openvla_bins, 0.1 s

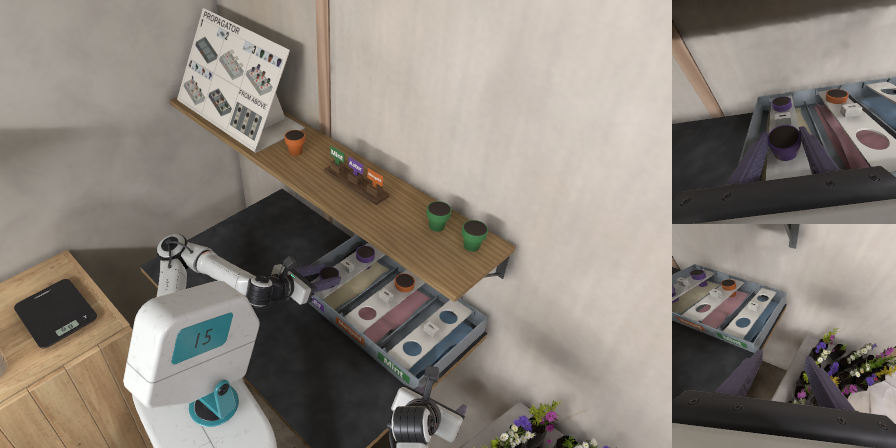R 230 382 1217, 38 13 92, 85 35 -40, 77. L -22 145 1616, 66 -10 75, 69 48 -55, 56. Base. Camera 2153, -1 -75 -66

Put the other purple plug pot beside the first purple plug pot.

128 128 128 128 128 128 153 128 130 130 128 128 128 103 128 128 128
